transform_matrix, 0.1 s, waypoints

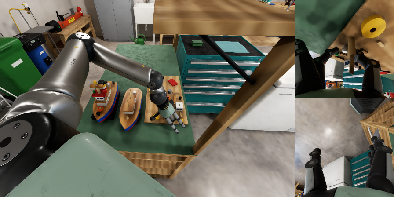R 379 -396 1134, 0 1 -100, 0 100 1, 126, tips 0 -75 145, 23 74 147, 0 74 147, -23 74 147. L 505 138 883, 31 -22 -92, 47 88 -5, 30, tips 0 25 145, 23 -100 131, 0 -23 147, -23 -100 131. Base. Head 33 48. Camera 120 42 1466, 56 36 -75, 54 -84 0
right matrix: -1.000 -0.001 0.000 0.379 -0.001 1.000 0.007 -0.396 0.000 0.007 -1.000 1.134; gripper: 0.126; thumb: 0.000 -0.075 0.145; index: 0.023 0.074 0.147; middle: 0.000 0.074 0.147; ring: -0.023 0.074 0.147
left matrix: -0.825 0.471 0.312 0.505 0.420 0.881 -0.218 0.138 -0.378 -0.049 -0.925 0.883; gripper: 0.030; thumb: 0.000 0.025 0.145; index: 0.023 -0.100 0.131; middle: 0.000 -0.023 0.147; ring: -0.023 -0.100 0.131
base: 0.000 0.000 0.000
head: 0.572 0.841

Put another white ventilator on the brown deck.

right matrix: -1.000 0.000 -0.001 0.379 0.000 1.000 0.000 -0.396 0.001 0.000 -1.000 1.134
left matrix: -0.825 0.471 0.312 0.505 0.420 0.881 -0.218 0.139 -0.378 -0.049 -0.925 0.884; gripper: 0.026; thumb: 0.000 0.022 0.145; index: 0.023 -0.103 0.129; middle: 0.000 -0.019 0.147; ring: -0.023 -0.103 0.128
